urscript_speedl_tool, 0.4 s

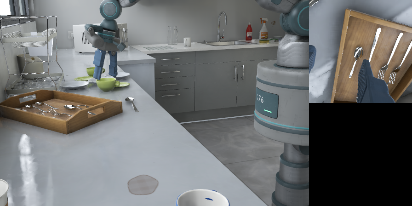R -218 226 1222, -26 97 1, -58 -15 -80, 70. Camera 371, -1 27 96, 100 3 0

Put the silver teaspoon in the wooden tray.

speedl(in_tool([0.062, -0.048, -0.085, 0.01, -0.01, 0.00]), a=5)
rq_move(56)
